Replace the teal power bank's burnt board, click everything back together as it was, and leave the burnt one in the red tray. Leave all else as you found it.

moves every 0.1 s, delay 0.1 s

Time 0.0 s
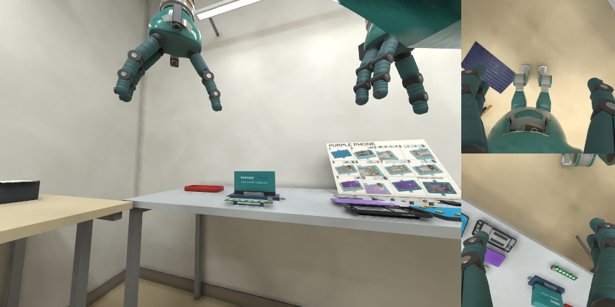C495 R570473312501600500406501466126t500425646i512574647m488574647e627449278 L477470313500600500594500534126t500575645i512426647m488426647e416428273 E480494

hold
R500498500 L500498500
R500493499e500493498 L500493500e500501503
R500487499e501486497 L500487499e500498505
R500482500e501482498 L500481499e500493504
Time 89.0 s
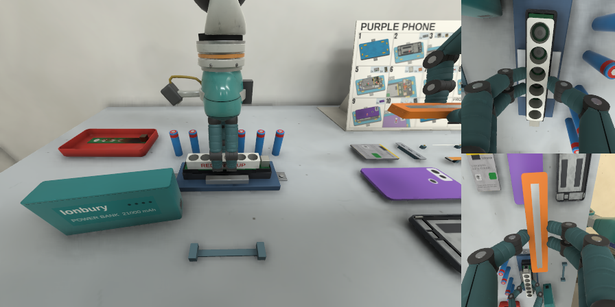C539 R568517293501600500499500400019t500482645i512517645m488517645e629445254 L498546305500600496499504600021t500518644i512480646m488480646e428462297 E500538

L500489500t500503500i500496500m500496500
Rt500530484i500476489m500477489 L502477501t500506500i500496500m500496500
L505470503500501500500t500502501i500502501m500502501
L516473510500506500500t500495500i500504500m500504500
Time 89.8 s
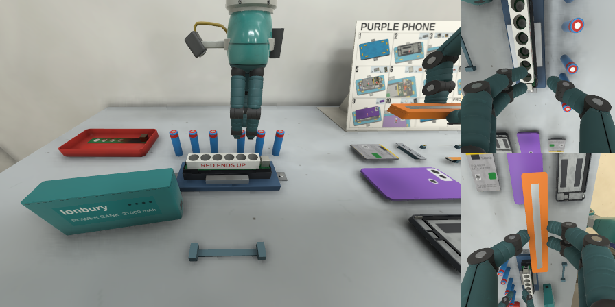C539 R568517293501600500499500400019t500482645i512517646m488517645e629446254 L509532312500600497513503599024t500520645i512479646m488479646e438456297 E500538

L540501525501515500500t500504501i500498501
L534506521501513499500
L525513516501509499500
L513515509501505500500
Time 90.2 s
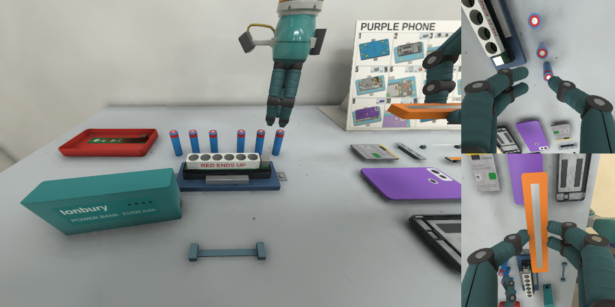C539 R568517293501600500499500400019t500482645i512517646m488517645e629446254 L526532322499600497534503594025t500522645i512479647m488480646e458460296 E500538

L504513504501502500500
L500508501
hold
hold
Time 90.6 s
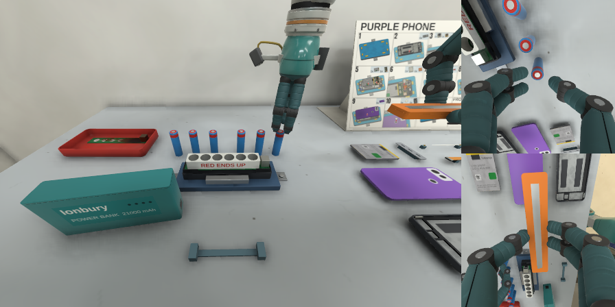C539 R568517293501600500499500400019t500482645i512517646m488517645e629446254 L530538324499600498538502592025t500522645i512479647m488480646e463464295 E500538

hold
L501503501
L501507501
L501511500
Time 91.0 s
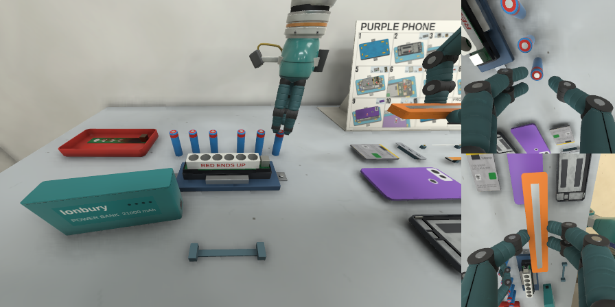C539 R568517293501600500499500400019t500482645i512517646m488517645e629446254 L530539324500600498538502592025t500522645i512479647m488480646e464465295 E500538

L500514500t500497500i500504500m500503500
L500513500t500496500i500505500m500504500
L500509499t500496500i500505500m500504500
L500505499t500496500i500505500m500504500
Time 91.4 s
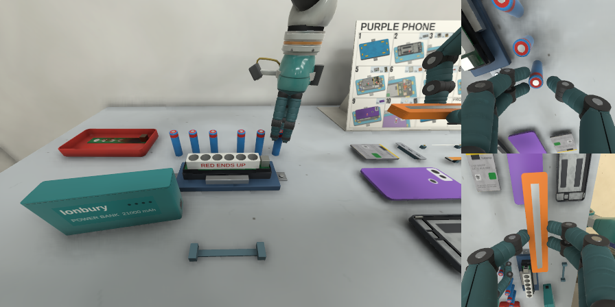C539 R568517293501600500499500400019t500482645i512517646m488517645e629446254 L530544324499600498538502592020t500519645i512483647m488482646e465468294 E500538

L500502500t500496500i500505500m500504500
Lt500496500i500505500m500504500
Lt500496500i500501500m500504500
Lt500499500i500502499m500501500
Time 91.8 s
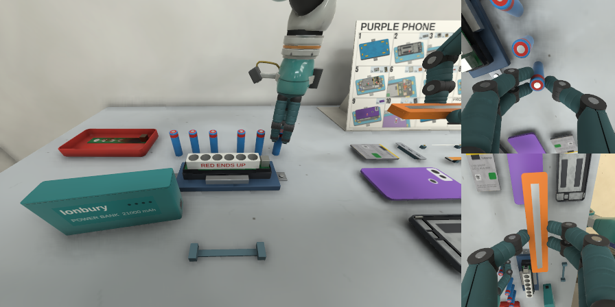C539 R568517293501600500499500400019t500482645i512517646m488517645e629446254 L530545324499600498538502592012t500516645i512486647m488487646e465468294 E500538

Lt500496498i500505498m500502499
L500499500t500495497i500507497m500503498
L500493500
L499485500t500494498i500508497m500503499
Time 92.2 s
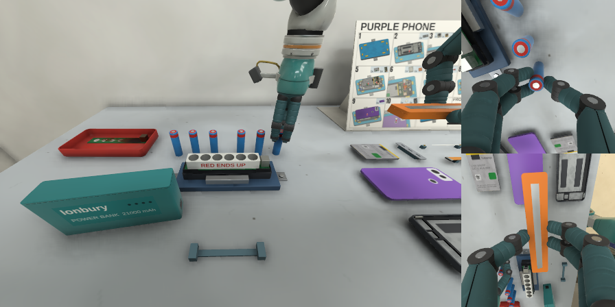C539 R568517293501600500499500400019t500482645i512517646m488517645e629446254 L530544324499600498538502592009t500514645i512486647m488489645e465468294 E500538

L495473497
L490465492500499500500
L477468483
L466480473t500496499i500507498m500500501e456477507
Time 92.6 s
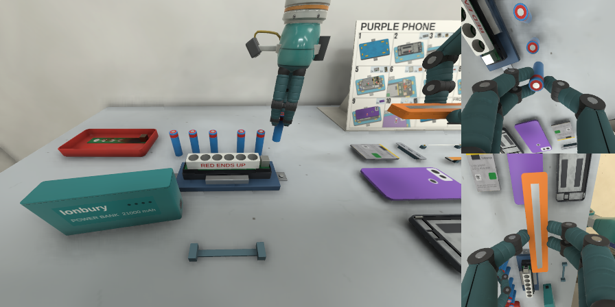C539 R568517293500600500499500400019t500482645i512517646m488517645e629446254 L527532322500600499537501593008t500514645i512487647m488490645e460461296 E500538

L465489467
L471495466m500501500
L482499473t500494498i500508498m500502499
L491501482i500508497
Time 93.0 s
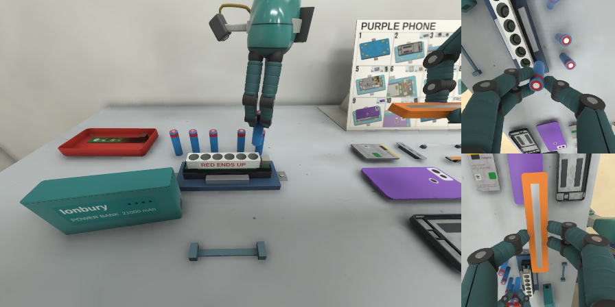C539 R568517293501600500499500400019t500482645i512517646m488517645e629445254 L513528309500600499537501593009t500514645i512487647m488490646e442453298 E500538

L497502491t500493498i500509497m500503499
L500501497t500494498i500508497m500502499
Lt500496499i500507498m500501500
hold
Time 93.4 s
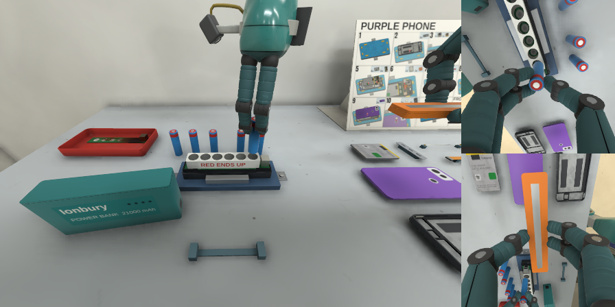C539 R568517293501600500498500400019t500482645i512517646m488517645e629445254 L512528305499600498537502593008t500514645i512487647m488491645e439453297 E500538

hold
L500503499500501500500t500495498
L501506498
L501509498
L500511499
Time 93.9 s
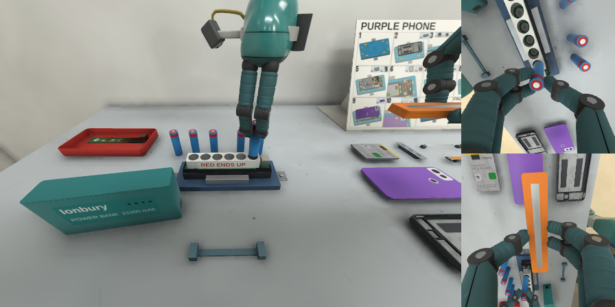C539 R568517293501600500499500400019t500482645i512517646m488517645e629445254 L512530305499600498538502592008t500514645i512487647m488490646e440454298 E500538

L499513500
L500512500
L500507500
hold
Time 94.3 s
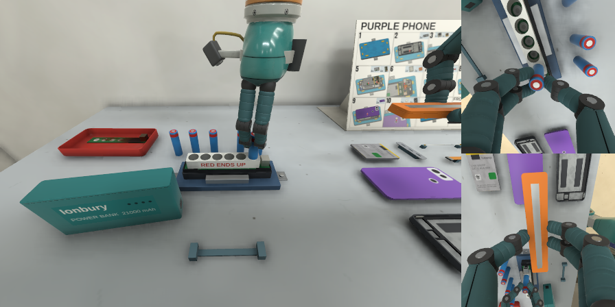C539 R568517293501600500499500400019t500482645i512517646m488517645e629445254 L512535304499600498538502592008t500514645i512487647m488490646e440457298 E500538

hold
Lt500497499i500505498
Lt500499500i500502500m500501500
Lt500501500i500499500m500499500
L500498500t500502500i500498500m500497500
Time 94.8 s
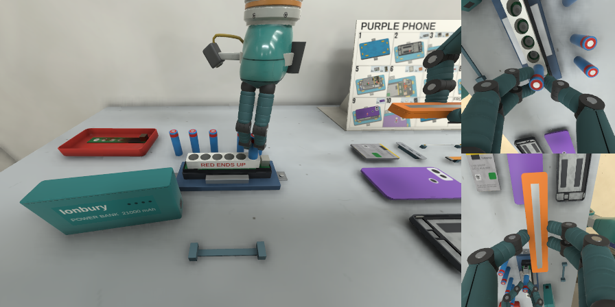C539 R568517293501600500499500400019t500482645i512517646m488517645e629445254 L512535304499600498538502592009t500515646i512486648m488490646e440457298 E500538

L500493500t500503500i500497500m500496500
L501488501t500504500i500496500m500495500
L504483509t500506499i500493499m500492500
L507481520t500504500i500495499
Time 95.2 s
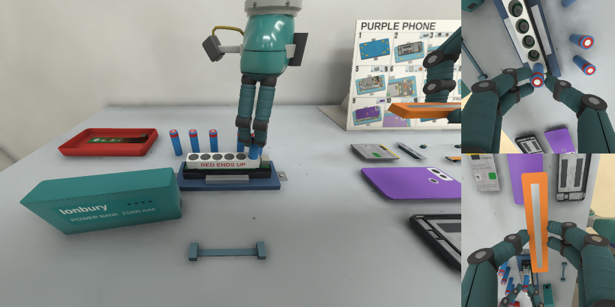C539 R568517293501600500499500400019t500482645i512517646m488517645e629445254 L512532304499600498538502592016t500518646i512483648m488487646e440455298 E500538

L511488533m500495501
L514499542t500501500m500497501
L512515537
L509525526
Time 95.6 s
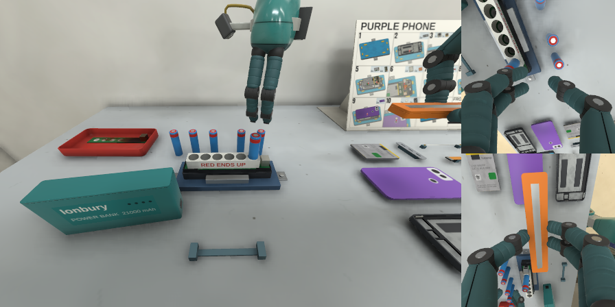C539 R568517293501600500499500400019t500482645i512517646m488517645e629445254 L517527317499600498538502592025t500522646i512479647m488480647e446455298 E500538

Rt500531483i500477489m500477490 L504524512
L501517504
L500509500
hold
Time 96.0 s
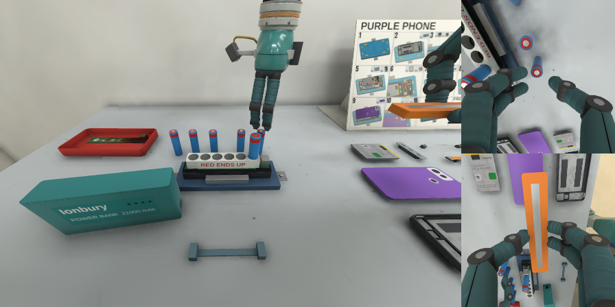C539 R568517293501600500499500400019t500482645i512517646m488517646e629445254 L519536324499600498538502592026t500522645i512479647m488480647e452462297 E500538

L500500500
hold
L500501500
L500504500500500501500
L500508499
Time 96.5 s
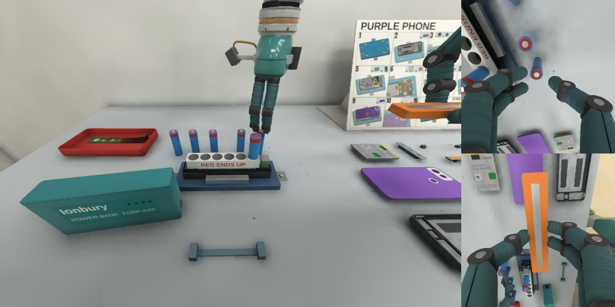C539 R568517293501600500499500400019t500482645i512518646m488518646e629445254 L519537324500600498538502592026t500522645i512479647m488480647e452462297 E500538

L500512499
L500514500t500496500i500505500m500505500
L500513500t500495500i500506500
L500509500t500495500i500506500m500506500
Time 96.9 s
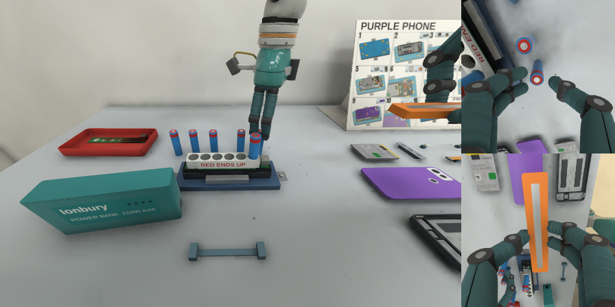C539 R568517293501600500499500400019t500482645i512518646m488518646e629445254 L519542324499600498538502592025t500521645i512479647m488480647e453465297 E500538

L500505500t500495500i500506500m500506500
Lt500495500i500506500m500506500
Lt500495500
Lt500499499i500502499m500501499
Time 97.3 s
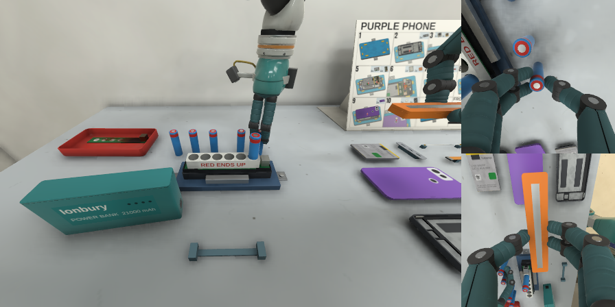C539 R568517293501600500499500400019t500482645i512518646m488518646e629445254 L519545324499600498538502592012t500515646i512486647m488487647e453466297 E500538

Lt500496498i500505498m500502499
Lt500494497i500506497m500503498
L500499500
L500494500t500494498i500507498m500504499
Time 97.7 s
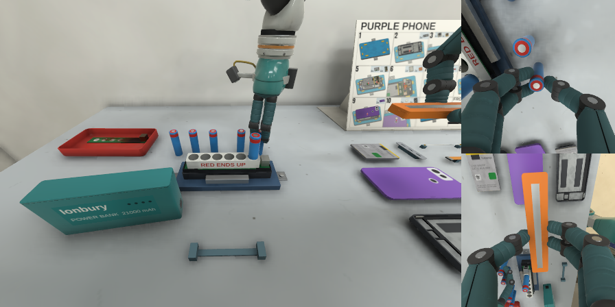C539 R568517293501600500499500400019t500482645i512518646m488518646e629445254 L519545324499600498538502592009t500514645i512487647m488490646e453466297 E500538

L500486500t500495498i500506498m500502499
L497475498m500502500
L493466494
L484468482
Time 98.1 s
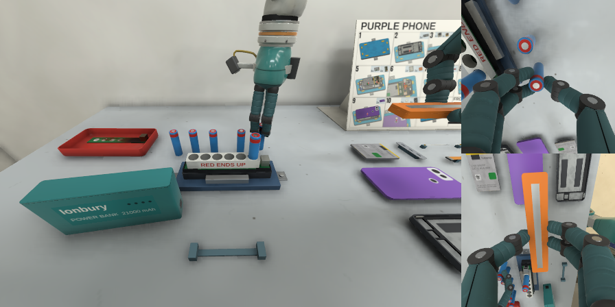C539 R568517293501600500499500400019t500482645i512518646m488518646e629445254 L519539324499600498538502592008t500514645i512487647m488490646e452463297 E500538

L475476472
L475487466
L480494466t500494498m500503498e474488498
L488499473i500507497e484492498
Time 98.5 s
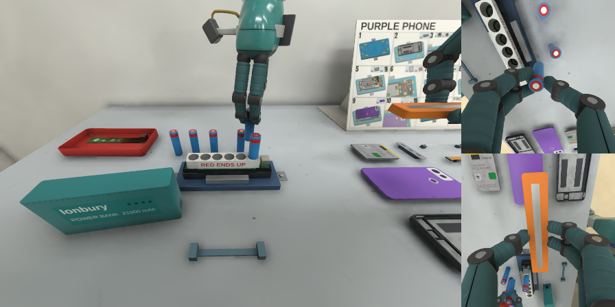C539 R568517293501600500499500400019t500482645i512518646m488518646e629445254 L510528313499600499538502592008t500514645i512487647m488490646e439454298 E500538

L494501483i500508497e492496499
L498502492i500507497m500502499
Lt500495499i500505498m500501500
hold
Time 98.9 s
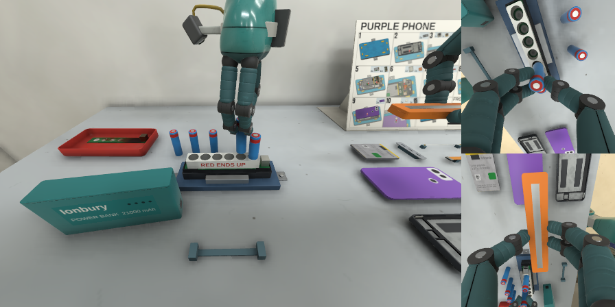C539 R568517293501600500499500400019t500482645i512518646m488518646e629446254 L506528305499600498538502592008t500514645i512487647m488491645e434452297 E500538

hold
L500502499499499499500i500506498
L500506499
L500509499
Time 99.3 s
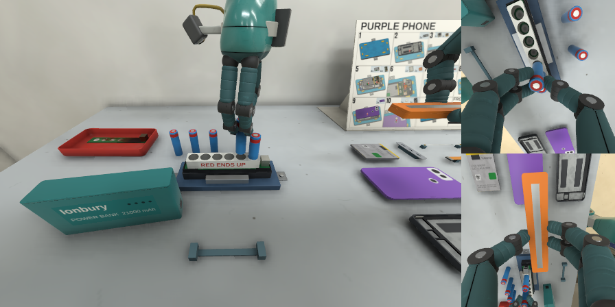C539 R568517293501600500499500400019t500482645i512518646m488518646e629445254 L506529305499600498538502593008t500514646i512486647m488490646e434452297 E500538

L500512499
L500513500
L500512500
L500507500
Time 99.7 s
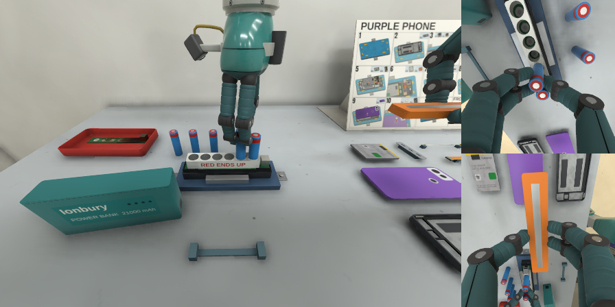C539 R568517293501600500499500400019t500482645i512518646m488518646e629445254 L506533305499600497537503593008t500514646i512486647m488490646e435455297 E500538

hold
hold
Lt500497498i500505498
L500499500t500499500i500502500m500501500
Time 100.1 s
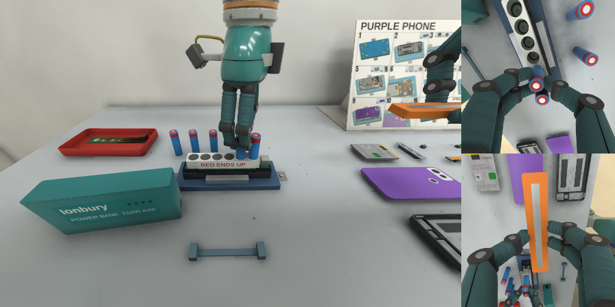C539 R568517293501600500499500400019t500482645i512518646m488518646e629445254 L506535305499600497537503593009t500514646i512486647m488490646e435456297 E500538

Lt500501500i500499500m500499500
Lt500502500i500498500m500497500
L500495500t500503500i500496500m500496500
L500488501t500504500i500496500m500495500
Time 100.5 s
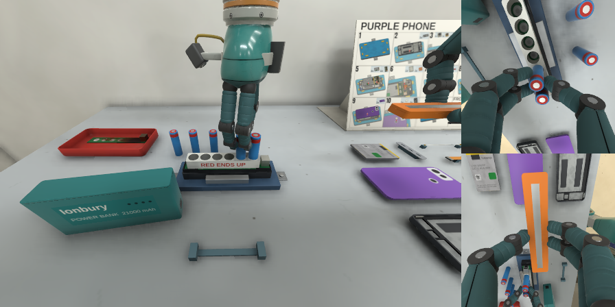C539 R568517293501600500499500400019t500482645i512518646m488518646e629445254 L506535305499600497537503593012t500516646i512485647m488488646e435456297 E500538

L501481509t500506500i500494500m500492501
L502480519m500493500
L503488533i500498499m500495500
L504500542
